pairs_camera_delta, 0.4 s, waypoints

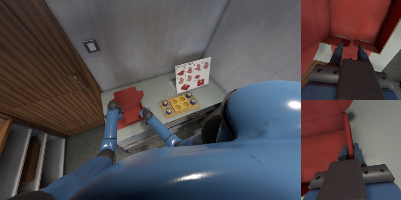R -71 96 969, -26 -12 96, 92 -32 21, 20. L -262 145 889, -4 46 89, 37 83 -41, 43. Base. Camera 897, 0 -54 -84

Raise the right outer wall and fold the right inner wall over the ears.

R: position x=+2 y=-1 z=+3 rotation rx=+0.2 ry=+0.0 rz=-0.1 grip=-20 | L: position x=-1 y=+4 z=+9 rotation rx=+0.6 ry=-0.5 rz=+0.2 grip=-1 | base forward=+0 left=+0 turn_left=+0.0
